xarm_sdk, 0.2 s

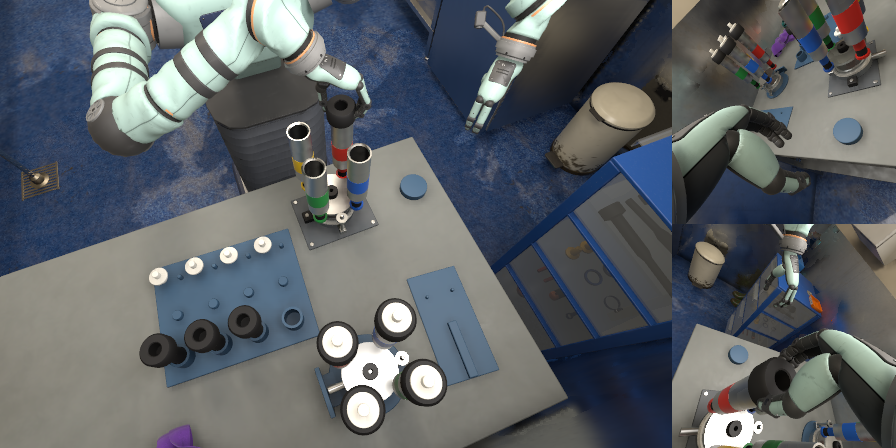R 456 95 1082, 0 0 -100, 50 86 0, 38, tips 13 11 104, 20 62 105, 5 61 105. L 502 358 1002, 0 0 -100, -71 71 0, 43, tips 13 -11 104, 20 -67 105, 5 -67 105. Base. Camera 878 -62 1578, -40 13 -91, 35 94 -2
right.set_servo_cartesian([455.9, 94.6, 1081.7, 179.9, 0.1, 149.8])
right.set_gripper_position(398)
right.move_thumb(13.2, 11.0, 104.4)
right.move_index(20.4, 61.8, 105.1)
right.move_middle(5.4, 60.9, 105.1)
left.set_servo_cartesian([502.1, 358.1, 1002.4, -179.8, -0.1, -135.2])
left.set_gripper_position(458)
left.move_thumb(13.0, -11.2, 104.1)
left.move_index(20.4, -67.4, 105.2)
left.move_middle(5.3, -67.2, 105.2)
base.move(0.0, 0.0, 0.0)

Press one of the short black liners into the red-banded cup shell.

right.set_servo_cartesian([455.6, 94.6, 1081.3, 180.1, 0.2, 149.8])
right.set_gripper_position(260)
right.move_thumb(15.1, 37.1, 98.5)
right.move_index(18.9, 49.6, 102.3)
right.move_middle(4.8, 48.9, 100.2)
left.set_servo_cartesian([502.1, 358.0, 1002.2, -179.8, -0.1, -135.1])
left.set_gripper_position(459)
left.move_thumb(13.4, -11.2, 104.1)
left.move_index(20.4, -67.5, 105.1)
left.move_middle(5.2, -66.9, 105.2)
base.move(-0.2, 0.0, 0.0)
